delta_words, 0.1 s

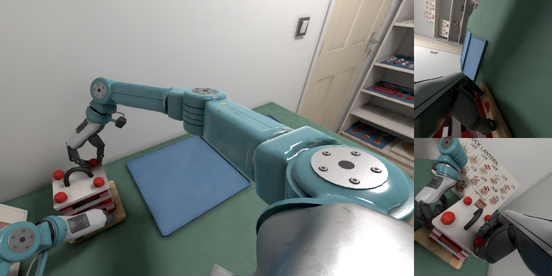R -344 418 435, 0 100 0, -87 0 -50, 15, tips 13 31 123, 25 60 125, 6 62 125. L -313 536 298, -29 86 43, -82 2 -58, 41, tips 10 -9 124, 13 -86 125, 6 -44 72. Base. Head -59 37. Camera 559, 0 60 80, 100 0 0

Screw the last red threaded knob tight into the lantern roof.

R away 1 cw 16 close 15t505525490i497487495m500486493 L left 1 down 10 near 3 tipnear 1 open 4t506504500i502498500m500500499 B500500500 E501500
